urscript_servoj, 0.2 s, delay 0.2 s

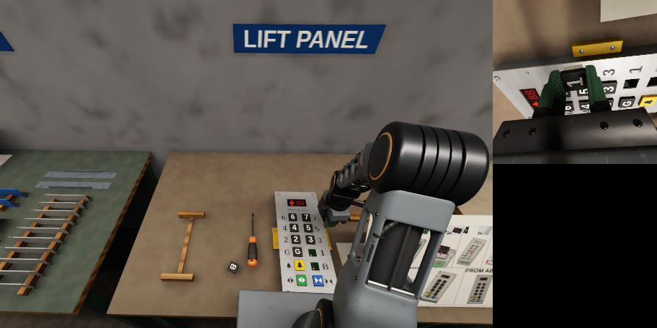R joints 15 26 124 -1 29 72, 415 -96 93, 0 -1 -100, -100 -7 0, 29. Torso joints 579. Base. Camera 21 170 758, 70 3 -72, 4 -100 0
servoj([0.2595, 0.4614, 2.1711, -0.0178, 0.5059, 1.2541])
rq_move(177)
set_torso([0.579])
set_base([0.000, 0.000, 0.0000])

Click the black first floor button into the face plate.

servoj([0.1042, 0.4194, 2.2445, -0.0044, 0.4768, 1.3975])
rq_move(255)
set_base([0.000, 0.000, -0.0005])
